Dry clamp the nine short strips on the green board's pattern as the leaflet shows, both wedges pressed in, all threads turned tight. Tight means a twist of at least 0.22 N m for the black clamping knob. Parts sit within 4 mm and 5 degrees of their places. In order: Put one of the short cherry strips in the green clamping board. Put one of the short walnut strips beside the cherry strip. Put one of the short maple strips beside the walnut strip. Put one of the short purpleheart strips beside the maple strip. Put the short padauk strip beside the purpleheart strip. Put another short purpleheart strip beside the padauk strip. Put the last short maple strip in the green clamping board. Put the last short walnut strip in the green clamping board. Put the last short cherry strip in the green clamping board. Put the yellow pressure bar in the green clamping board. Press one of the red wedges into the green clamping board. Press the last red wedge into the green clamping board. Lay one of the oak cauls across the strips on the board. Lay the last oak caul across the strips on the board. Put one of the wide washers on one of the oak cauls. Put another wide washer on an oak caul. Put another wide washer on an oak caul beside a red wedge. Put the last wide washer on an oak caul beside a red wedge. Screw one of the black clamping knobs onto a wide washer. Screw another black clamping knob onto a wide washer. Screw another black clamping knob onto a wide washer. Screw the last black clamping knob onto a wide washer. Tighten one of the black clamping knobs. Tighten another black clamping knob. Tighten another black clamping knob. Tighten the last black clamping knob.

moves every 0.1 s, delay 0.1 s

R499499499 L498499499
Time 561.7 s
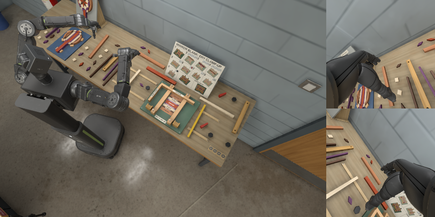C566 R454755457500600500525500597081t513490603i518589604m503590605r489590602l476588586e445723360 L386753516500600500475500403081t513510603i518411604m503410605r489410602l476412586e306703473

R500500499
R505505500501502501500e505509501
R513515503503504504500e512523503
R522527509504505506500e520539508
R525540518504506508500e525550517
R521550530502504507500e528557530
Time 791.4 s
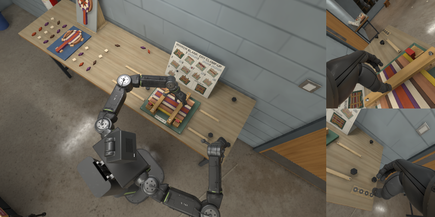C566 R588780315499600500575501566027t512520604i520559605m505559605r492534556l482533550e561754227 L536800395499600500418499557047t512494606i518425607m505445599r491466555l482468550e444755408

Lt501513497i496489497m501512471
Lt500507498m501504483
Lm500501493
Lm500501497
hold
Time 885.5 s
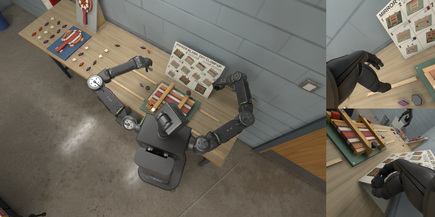C566 R607799424500600500406501534029t513519604i520560605m505560605r492536547l482535543e624757346 L479781457500600500466500406046t512490605i520431605m505432606r492466555l482467550e405736395

B488533528
B484544538
B481552545
B479556548
B478556547
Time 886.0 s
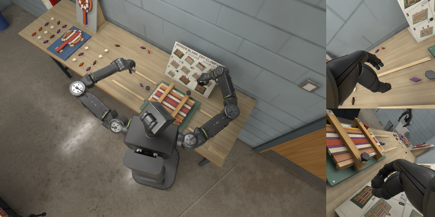C566 R568799436501600500402501522029t513519604i520560605m505560605r492536547l482535543e593757362 L437781452500600500478500402046t512490605i520431605m505432606r492466555l482467550e368736379

B480552544
B483545539
Rt502515497 B488534530
B493521518
L506499500
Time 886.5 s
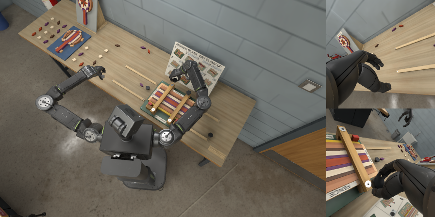C566 R526798442501600500400501509029t513519604i520560605m505560605r492536547l482535543e565757371 L394781441501600500491500400046t512490605i520431605m505432606r492466555l482467550e341736362

hold
hold
hold
hold
hold
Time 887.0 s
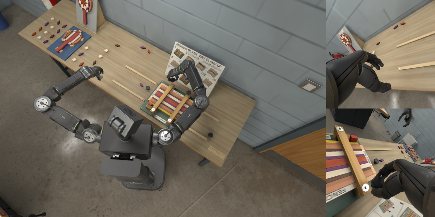C566 R524799443500600500400500508029t513518605i520560605m505560605r492536547l482535543e563757372 L393781440500600500492500400046t512490605i520431605m505432606r492466555l482467550e338736361

hold
hold
R502511499e498497502 Le500495502
R502520498499500500500e498497502
R502525498
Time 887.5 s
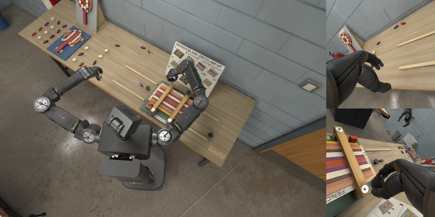C566 R524800443501600499400501508029t513518605i520560605m505560605r492536547l482535543e563756372 L392781440500600500492500400046t512490605i520431605m505432606r492466555l482467550e338735361

R501523498499500500500
R501516499
R501510499
hold
R500501498500500500500
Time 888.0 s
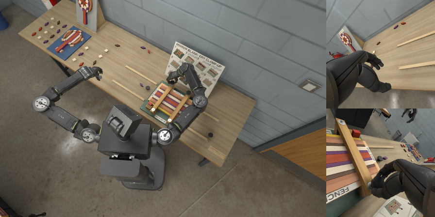C566 R524809443500600498400501508029t513518605i520560605m505560605r492536547l482535543e562758372 L392781440500600500492500400046t512490605i520431605m505432606r492466555l482467550e338735361

hold
hold
hold
R499501499
R498502499
R498504499
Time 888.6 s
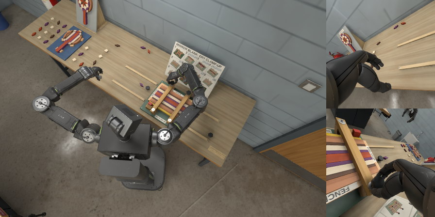C566 R524809443500600498400501507029t513518605i520560605m505560605r492536547l482535543e562759372 L392781440500600500492500400046t512490605i520431605m505432606r492466555l482467550e338735361

R499504499
R499504499
R499502499t501516496i499494499m500494498
hold
hold
R499501499500523500500
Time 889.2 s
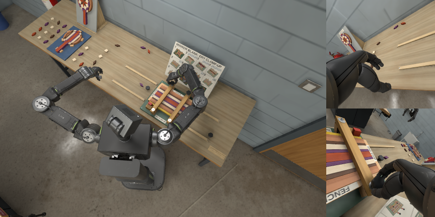C566 R524810443500600498400501508029t513518605i520560605m505559605r492536547l482535543e562759373 L392781440500600500492500400046t512490605i520431605m505432606r492466555l482467550e338735361

R500501499500546499500e525492474
R500501499500563499500
R500501499501568499500
R500501499501567500500e514478481
R499501499501565500500
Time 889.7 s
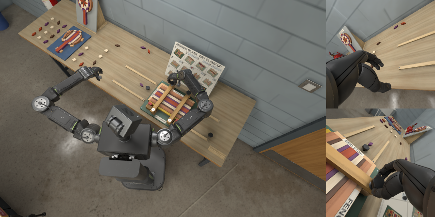C566 R524810443502600497424504565029t513518604i520560605m505560605r492536547l482535543e570755363 L392781440500600500492500400046t512490605i520431605m505432606r492466555l482467550e338734361

R499501499502565500500
R499501499502567499500
R499500499502569499500e482495523
R499500500502568499500e471488533
R500498500502551498500
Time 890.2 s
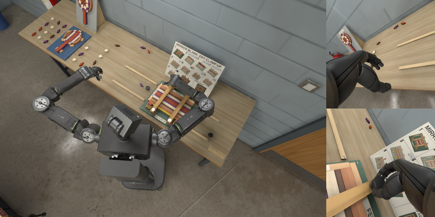C566 R524811443499600497522504597029t511519604i520560605m505560605r492536547l482535543e567748367 L392781440500600500492500400046t512490605i520431605m505432606r492466555l482467550e338734361

R500495499501529498500e481484518
R500495499
hold
hold
R500496499t504516496
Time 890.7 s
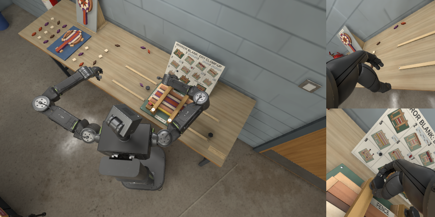C566 R524810443500600498554502584029t511519604i520560605m505561605r492536547l482535543e563745371 L392781440500600500492500400046t512490605i520431605m505432606r492466555l482467550e338735361

hold
Rt503513497m500494498
R500497499t501506499i500497499m500497499
R500498499t499500500i500501500m500501500
R500500499t500499500
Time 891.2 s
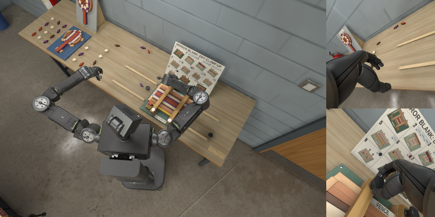C566 R524810443500600498554502584030t512518604i520560605m505561605r492536547l482535543e563744371 L392781440500600500492500400046t512490605i520431605m505432606r492466555l482467550e338735361

Rt500499500i500502500m500502500
R500492499500499500500t500498500i500503500m500502500e498491500
R501480499500498500500t500499500i500502500e498482498
R503476499500493500500t500494500i500506500m500506500r500500501l500500501e504483492
R506481499500486500500t501491500i500508500m500508500r500498503l501498502e510490487
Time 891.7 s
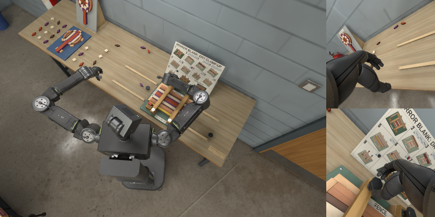C566 R524806443500600498553502585036t512515605i520564605m505564605r492536547l482535543e562742371 L392781440500600500492500400046t512490605i520431605m505432606r492466555l482467550e338735361

R509489499501480500500r500499505l500499504e514498484
R510495499501477500500t501496500r500499503l500499503
R511497499500477501500
R510497499500477501500r500500502l500500501
R510497499500477501500l500500501
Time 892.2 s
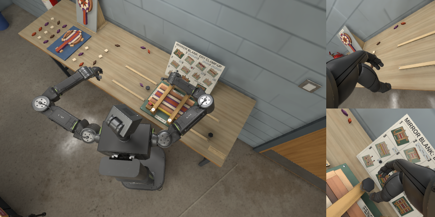C566 R527802443500600498526502597052t513507605i520571605m505571605r492534552l482533547e568740364 L392781440500600500492500400046t512490605i520431605m505432606r492466555l482467550e338734361

R510497498501477500500l500500501
R510498498500477500500r500500502l500500501
R510498499500477500500l501500501
R510498499500477501500l501500501e506502491
R510498499501477501500r500500501l500500501
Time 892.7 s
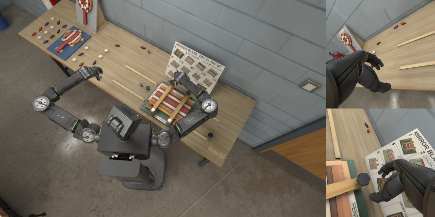C566 R532802443501600498491502600052t513507605i520571605m505571605r492534555l482533549e573742358 L392781440500600500492500400046t512490605i520431605m505432606r492466555l482467550e338734361

R511497499501477501500l500500501
R510497499501477500500
R510497499500477500500
R510498499500477500500
R510498499500477500500
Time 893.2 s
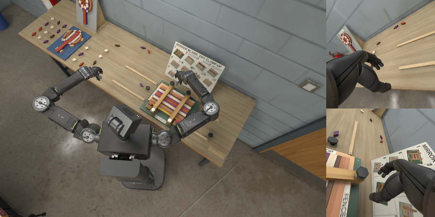C566 R536801443501600499458501591052t513507605i520571605m505571605r492534555l482533550e575744355 L392781440500600500492500400046t512490605i520431605m505432606r492466555l482467550e338734361

R510498499500477500500
R509497499501477501500
R509497499501477501500
R509498499501477500500
R510498499500476500500e492504513
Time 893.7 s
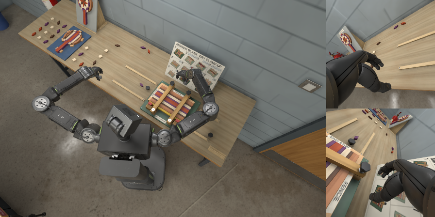C566 R541800443500600500427500568052t513507605i520571605m505571605r492534555l482533550e574749357 L392781440500600500492500400046t512490605i520431605m505432606r492466555l482467550e338734361

R510498499500476500500
R510497499500477500500
R509497499500477500500
R508497499500478501500
R506498499501483501500
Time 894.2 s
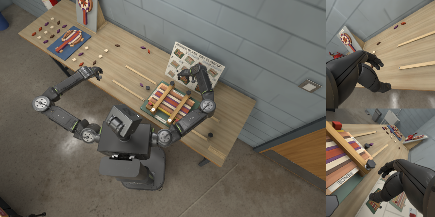C566 R545799443500600500409500542052t513507605i520571605m505571605r492534555l482533550e571750361 L392781440500600500492500400046t512490605i520431605m505432606r492466555l482467550e338735361

hold
hold
R500499498
hold
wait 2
B499500498
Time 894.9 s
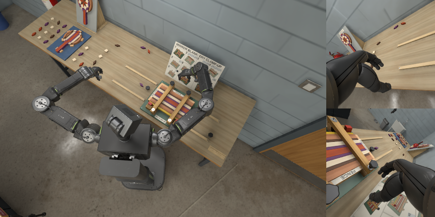C566 R546799443499600500405499531052t513507605i520571605m505571605r492534555l482533550e569751364 L392781440500600500492500400046t512490605i520431605m505432606r492466555l482467550e338735361

B494500489
B487499475
R501498496500500500500 B480499460
B474499448
R501499497 B469499438
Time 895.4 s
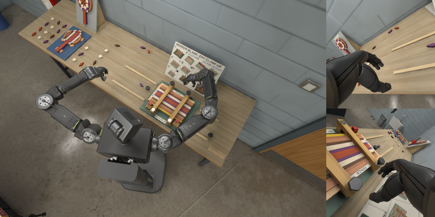C566 R560799424499600500409499542052t513507605i520571605m505571605r492534555l482533550e575751343 L407781438500600500481500402046t512490605i520431605m505432606r492466555l482467550e344735365

B466499431
B464499427
B463500427
B464500430
B468499436
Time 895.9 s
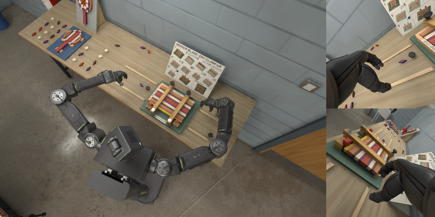C566 R584799379499600500421499562052t513507605i520571605m505571605r492534555l482533550e579751302 L439781428500600500459500409046t512490605i520431605m505432606r492466555l482467550e359735372

B473499445
R499500501 B478499456
B485499470
B493500485
hold
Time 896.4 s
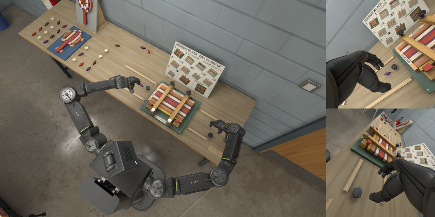C566 R594799343499600501433499574052t513507605i520571605m505571605r492534555l482533550e575751265 L459780417500600500444500417046t512490605i520431605m505432606r492466555l482467550e373735376

hold
hold
hold
hold
hold
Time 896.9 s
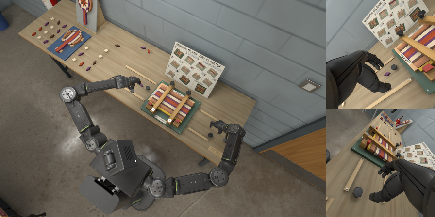C566 R594799344499600500433499574052t513507605i520571605m505571605r492534555l482533550e575751264 L458781418500600500444500417046t512490605i520431605m505432606r492466555l482467550e372735375

hold
hold
hold
hold
R499519498
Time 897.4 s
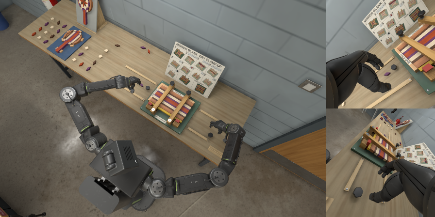C566 R594799344499600500433499574052t513507605i520571605m505571605r492534555l482533550e575751264 L458781418500600500444500417046t512490605i520431605m505432606r492466555l482467550e372735375

R499539498
R499554498
R499554498500500499500
R499538497
hold
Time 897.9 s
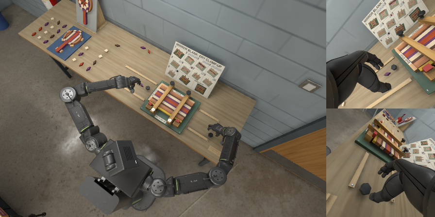C566 R594818344500600500433500574052t513507605i520571605m505571605r492534555l482533550e575760266 L459781418500600500444500417046t512490605i520431605m505432606r492466555l482467550e372735375

R498504498
hold
hold
R499511500e499503506
R500521500t500503500i500497500m500497500e498507509
